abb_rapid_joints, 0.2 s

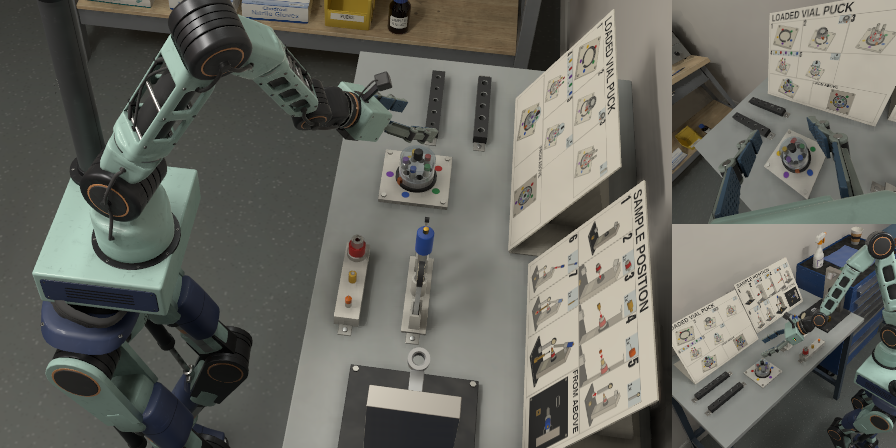R joints 13 24 50 137 8 -28 154, 470 324 184, 61 55 -57, 67 -74 0, 80. Torso joints 381. Base. Camera 492 -1057 1536, -7 63 -77, 99 13 2
MoveAbsJ [12.9,23.8,49.8,137.5,8.2,-28.3,153.8], vmax, fine, tool0;
g_MoveTo 80.0;
Set_torso [381.5];
Set_base [0.0,0.0,0.0];

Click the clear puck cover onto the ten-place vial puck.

MoveAbsJ [19.3,21.5,55.9,139.0,8.6,-26.4,153.7], vmax, fine, tool0;
